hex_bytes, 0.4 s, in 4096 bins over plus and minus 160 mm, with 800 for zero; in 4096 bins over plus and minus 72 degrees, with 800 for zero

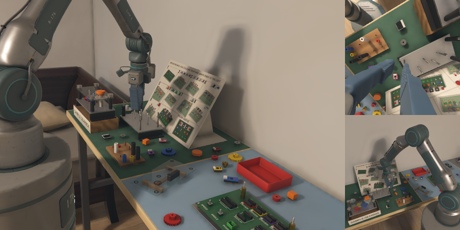R -114 420 1221, 0 100 2, 24 -2 97, 21. Base. Camera 1363, 2 35 94, 100 -5 0

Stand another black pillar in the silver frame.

6933419678098078CDC44800800800
